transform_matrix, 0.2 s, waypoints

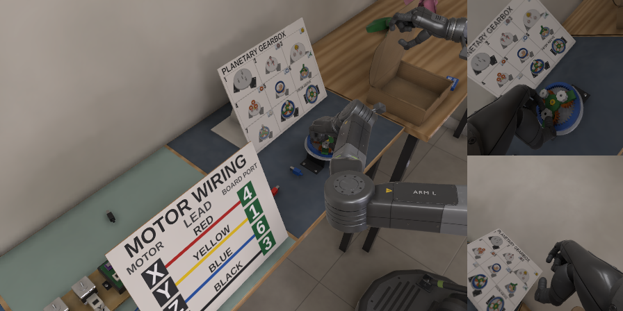R 516 -193 344, 72 16 -67, 62 28 73, 20, tips 17 23 107, 17 71 108, 7 44 74, -10 41 66, -21 39 59. L 533 54 76, -1 0 -100, -95 30 1, 8, tips 22 -31 107, 18 -63 109, 7 -45 63, -10 -44 56, -22 -42 51. Base. Camera 133 900 958, 47 -51 -72, -74 -67 0
right matrix: -0.304 0.621 0.723 0.516 0.947 0.278 0.159 -0.193 -0.102 0.733 -0.672 0.344; gripper: 0.020; thumb: 0.017 0.023 0.107; index: 0.017 0.071 0.108; middle: 0.007 0.044 0.074; ring: -0.010 0.041 0.066; little: -0.021 0.039 0.059
left matrix: -0.297 -0.955 -0.010 0.533 -0.955 0.297 0.001 0.054 0.002 0.010 -1.000 0.076; gripper: 0.008; thumb: 0.022 -0.031 0.107; index: 0.018 -0.063 0.109; middle: 0.007 -0.045 0.063; ring: -0.010 -0.044 0.056; little: -0.022 -0.042 0.051
base: 0.000 0.000 0.000

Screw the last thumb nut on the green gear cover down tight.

right matrix: -0.304 0.619 0.724 0.516 0.947 0.278 0.159 -0.194 -0.103 0.734 -0.671 0.344; thumb: 0.017 0.022 0.107; index: 0.017 0.071 0.107; little: -0.021 0.039 0.058
left matrix: -0.298 -0.954 -0.010 0.533 -0.955 0.298 0.002 0.053 0.001 0.010 -1.000 0.076; gripper: 0.005; index: 0.018 -0.062 0.109; little: -0.022 -0.042 0.050
base: 0.000 0.000 0.001
